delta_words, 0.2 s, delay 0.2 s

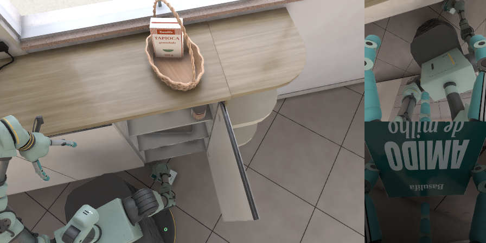R -250 1861 375, -36 92 17, -79 -20 -58, 118, tips 0 -78 147, 61 40 148, -43 24 149. L -490 851 227, 0 100 0, 88 0 47, 142, tips 0 82 147, 71 -41 147, -71 -41 147. Camera 1956, -2 92 38, 100 2 0

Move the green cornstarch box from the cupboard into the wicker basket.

R right 44 up 26 near 12 tipnear 1 ccw 2 tipright 2 close 15t500511503i487479503m500500500 L right 0
